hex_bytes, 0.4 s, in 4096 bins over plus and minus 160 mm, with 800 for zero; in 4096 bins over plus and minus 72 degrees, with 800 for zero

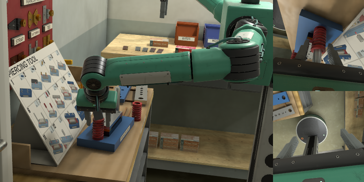R 139 225 1872, 0 100 0, 16 0 99, 110. L -85 467 1119, 2 87 50, -100 1 4, 47. Base. Camera 566, 2 31 95, 100 -6 0

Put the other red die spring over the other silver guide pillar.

8008008008008008000007307F9692800800800938800800800
